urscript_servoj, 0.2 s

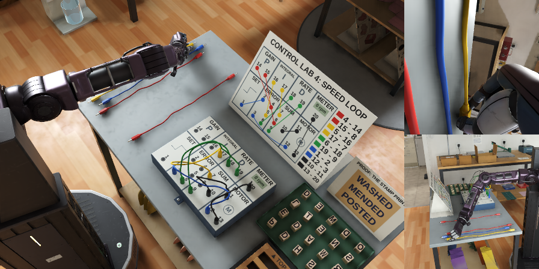R joints -12 92 -38 71 113 16 -68, 377 -694 11, 24 -78 -58, 95 31 -4, 2, tips 13 28 104, 13 48 105, 5 37 55, -8 34 49, -18 33 44. Torso joints 582. Base. Camera -690 -292 1170, 49 -21 -85, -39 -92 1
servoj([-0.2025, 1.6140, -0.6608, 1.2313, 1.9805, 0.2756, -1.1886])
rq_move(249)
set_thumb([0.013, 0.028, 0.104])
set_index([0.013, 0.048, 0.105])
set_middle([0.005, 0.037, 0.055])
set_ring([-0.008, 0.034, 0.049])
set_little([-0.018, 0.033, 0.044])
set_torso([0.582])
set_base([0.000, 0.000, 0.0000])

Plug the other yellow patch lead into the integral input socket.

servoj([-0.2173, 1.7103, -0.7287, 1.2832, 1.9079, 0.3040, -1.0321])
rq_move(255)
set_thumb([0.014, 0.037, 0.102])
set_index([0.015, 0.038, 0.103])
set_middle([0.005, 0.037, 0.053])
set_ring([-0.008, 0.034, 0.048])
set_little([-0.018, 0.034, 0.043])
